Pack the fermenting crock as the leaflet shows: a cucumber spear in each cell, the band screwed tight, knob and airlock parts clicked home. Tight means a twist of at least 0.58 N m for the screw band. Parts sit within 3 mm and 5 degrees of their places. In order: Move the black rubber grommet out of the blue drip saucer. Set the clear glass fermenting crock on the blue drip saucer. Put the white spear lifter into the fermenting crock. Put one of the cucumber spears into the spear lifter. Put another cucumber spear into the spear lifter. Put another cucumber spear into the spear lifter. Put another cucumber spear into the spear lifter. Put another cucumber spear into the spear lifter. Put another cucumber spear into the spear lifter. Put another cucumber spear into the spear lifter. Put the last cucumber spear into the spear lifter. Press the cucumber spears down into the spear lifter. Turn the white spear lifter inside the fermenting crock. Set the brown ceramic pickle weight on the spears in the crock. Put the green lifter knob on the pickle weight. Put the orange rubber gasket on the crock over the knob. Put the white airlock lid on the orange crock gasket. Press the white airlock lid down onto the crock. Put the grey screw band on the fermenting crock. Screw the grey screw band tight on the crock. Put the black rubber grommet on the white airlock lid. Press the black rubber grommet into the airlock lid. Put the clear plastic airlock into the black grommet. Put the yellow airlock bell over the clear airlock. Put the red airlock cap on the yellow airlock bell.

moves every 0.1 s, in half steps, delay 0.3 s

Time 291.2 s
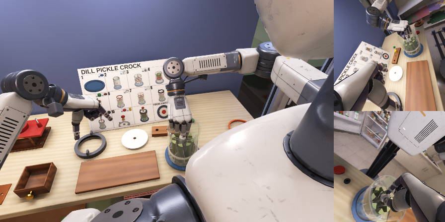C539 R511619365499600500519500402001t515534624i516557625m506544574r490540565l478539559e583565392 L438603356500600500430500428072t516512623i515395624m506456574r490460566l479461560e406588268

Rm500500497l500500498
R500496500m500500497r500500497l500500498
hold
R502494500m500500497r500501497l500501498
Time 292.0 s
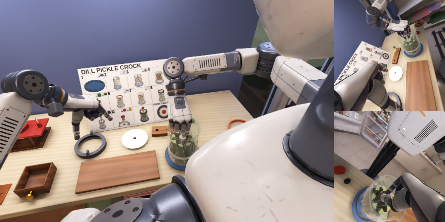C539 R512619365499600500519500402000t515536624i516557625m506544567r490540558l479540553e583565392 L438603356500600500430500428072t516512623i515395624m506456574r490460566l479461560e406588268

R502498500500520500500e520492501
R502498500500528500500m500501498r500501499
R500496500500534500500
R500498500500538500500
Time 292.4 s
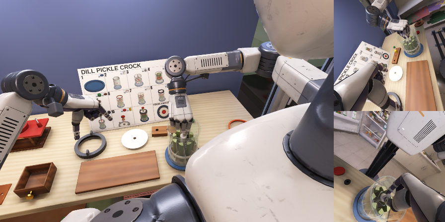C539 R512619366499600500515500401000t515536624i516557625m507545564r490542557l478542551e585565392 L438603356500600500430500428072t516512623i515395624m506456574r490460566l479461560e406588268

R500498500500542500500
R500500500500546500500e539492499
R500498500498546500500
R500498500500548502500
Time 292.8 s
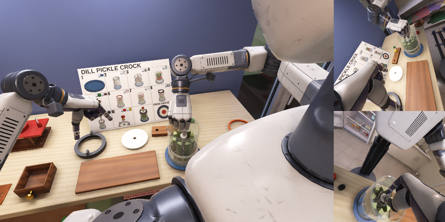C539 R512618366500600501493501400000t515536624i516557625m507546562r490542556l478542551e590564392 L438603356500600501430500428072t516512623i515395624m506456574r490460566l479461560e406589268

R500500500500548502500
R502498500500548500500
R502498500500544500500e534480494
R500498500500542500500
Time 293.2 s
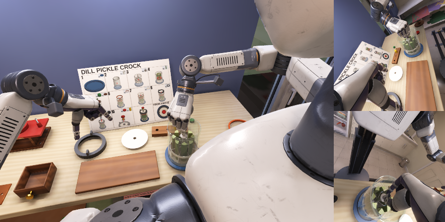C539 R512619366500600500458500409000t515536624i516557625m507546562r490542556l478542551e601563392 L438603356500600500430500428072t516512623i515395624m506456574r490460566l479461560e406588268

R500498498500540500500
R500498498500536500500
R500498500500530502500
R500498500500524502500
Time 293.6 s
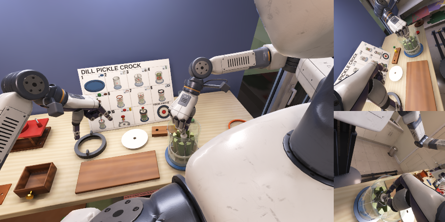C539 R512619366500600500436500423000t515536624i516557625m507546562r490542556l478542551e606560391 L438603356500600500430500428072t516512623i515395624m506456574r490460566l479461560e406588268

R500498500500516500500
hold
hold
hold
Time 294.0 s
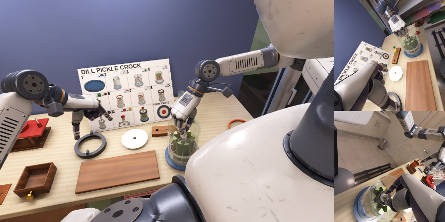C539 R512618366500600500421500439000t515536624i516557625m507546562r490542556l478542551e610558390 L438603356500600500430500428072t516512623i515395624m506456574r490460566l479461560e406588268

hold
hold
hold
hold
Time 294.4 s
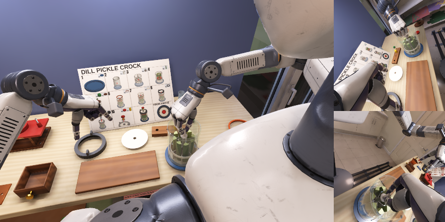C539 R512618366500600500419500442000t515536624i516557625m507546562r490542556l478542551e610557390 L438603356500600500430500428072t516512623i515395624m506456574r490460566l479461560e406588268

hold
hold
hold
hold
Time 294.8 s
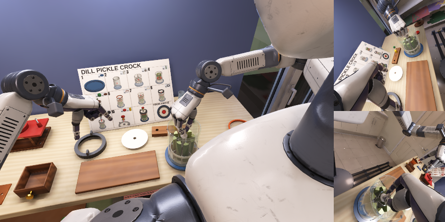C539 R512618366500600500419500441000t515536624i516557625m507546562r490542556l478542551e610557390 L438603356500600500430500428072t516512623i515395624m506456574r490460566l479461560e406588268

hold
hold
hold
hold
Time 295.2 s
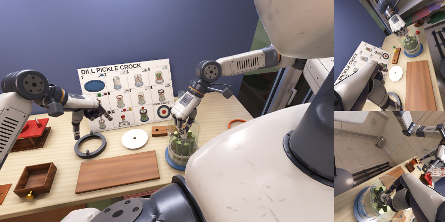C539 R512618366500600500419500441000t515536624i516557625m507546562r490542556l478542551e610557390 L438603356500600500430500428072t516512623i515395624m506456574r490460566l479461560e406588268

hold
hold
hold
hold
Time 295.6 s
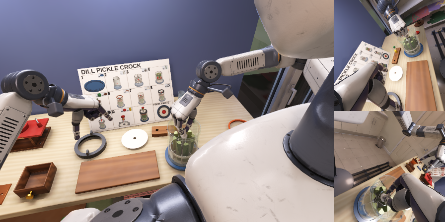C539 R512618366500600500419500441000t515536624i516557625m507546562r490542556l478542551e610557390 L438603356500600500430500428072t516512623i515395624m506456574r490460566l479461560e406588268

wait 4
R498498500501500502500
R498500500
R500502500
R500504500
hold
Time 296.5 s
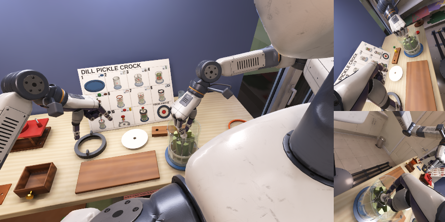C539 R512618366499600500419500441000t515536624i516557625m507546562r490542556l478542551e610557390 L438603356500600500430500428072t516512623i515395624m506456574r490460566l479461560e406588268

R500502500
hold
hold
R500500498
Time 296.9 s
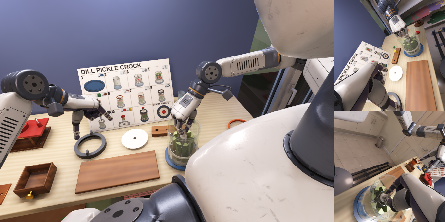C539 R512619366499600501419500441000t515536624i516557625m507546562r490542556l478542551e610558390 L438603356500600500430500428072t516512623i515395624m506456574r490460566l479461560e406588268

hold
hold
R500500500
hold
hold
hold
Rt504519493i503483493
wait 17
Rt503518493
Rt501509497i501492497
Rt500499500i500501500
Rt500498500i500502500
Rt500496500i499504500
Rt500496500i499504500
hold
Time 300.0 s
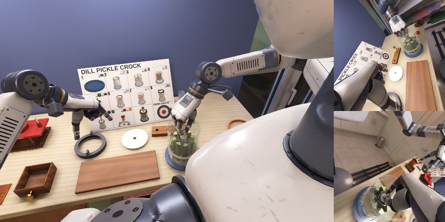C539 R512619366499600501419499441001t515535624i516558625m507546562r490542556l478542551e610558390 L438603356500600500430500428072t516512623i515395624m506456574r490460566l479461560e406588268

Rt500497500i500502500m500500502r500498503l500499501
Ri500502500m500497505r500498506l500498505
Rm500499506r500498506l500499504
Rm500499508r500500503l501499506
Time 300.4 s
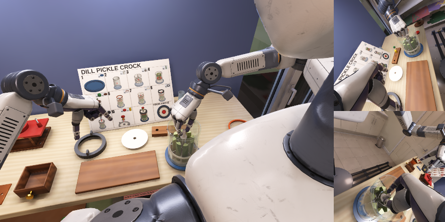C539 R512619366499600501419500441008t515531624i515562625m507546562r490542556l478542551e610558390 L438603356500600500430500428072t516512623i515395624m506456574r490460566l479461560e406588268

R500496500r500500502
R500490500m499500505r500500502l501499504
R500482500l500500502
R500474500m500500502r500500502e499482498
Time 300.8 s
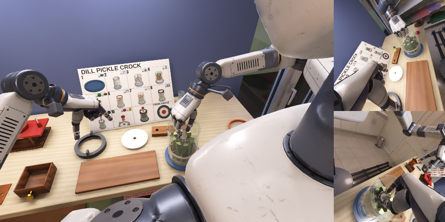C539 R512619366499600501419500441010t515529624i515564625m507544569r490540562l478540555e610558390 L438603356500600500430500428072t516512623i515395624m506456574r490460566l479461560e406588268

R498472500503490505500m500500501r500500502l500500501
R495476497507474514500
R493484496513460524500
R490492498517448531500
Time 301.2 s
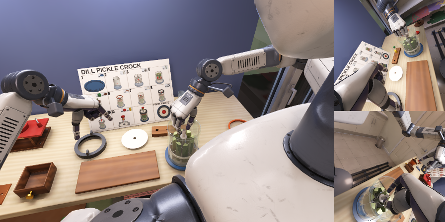C539 R512616366499600500419499441010t515529624i515564625m506543573r490540564l478539559e611557389 L438603356500600500430500428072t516512623i515395624m506456574r490460566l479461560e406588268

R488500497519440533500e503538503
R488506497520436536500
R486512497520436538500
R486520499520438536500
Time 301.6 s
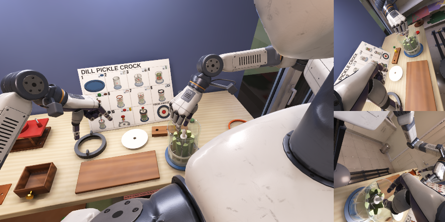C539 R510613365484599506436495423010t515529624i515564625m506543574r490540566l479539560e612560389 L438603356500600500430500428072t516512623i515395624m506456574r490460566l479461560e406588268

R488526499519444533500
R490526500516452529500e490538500
R494520501510466519500e492522500
R496510499
